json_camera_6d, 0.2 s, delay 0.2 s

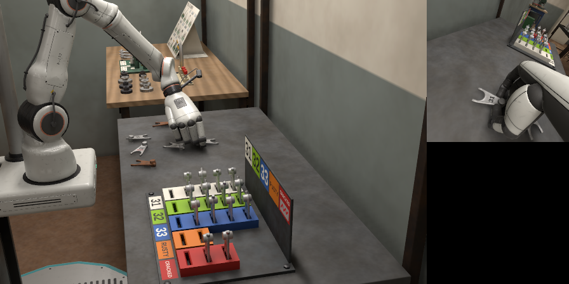R -44 11 1716, 27 86 43, 28 36 -89, 7, tips 24 45 154, 26 84 157, 9 62 96, -14 58 86, -30 57 77. Base. Camera 665, -2 -92 -38
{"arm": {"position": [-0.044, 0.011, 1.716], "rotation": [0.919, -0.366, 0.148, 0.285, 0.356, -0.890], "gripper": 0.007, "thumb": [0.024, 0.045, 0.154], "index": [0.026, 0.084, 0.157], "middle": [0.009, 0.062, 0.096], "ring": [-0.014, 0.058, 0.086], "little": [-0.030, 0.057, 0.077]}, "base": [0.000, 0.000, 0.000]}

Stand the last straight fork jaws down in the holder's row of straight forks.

{"arm": {"position": [-0.028, 0.001, 1.682], "rotation": [0.869, -0.402, 0.287, 0.385, 0.189, -0.903], "gripper": 0.000, "thumb": [0.025, 0.056, 0.150], "index": [0.027, 0.073, 0.151], "middle": [0.009, 0.062, 0.091], "ring": [-0.014, 0.059, 0.081], "little": [-0.030, 0.059, 0.073]}, "base": [0.000, 0.000, 0.000]}
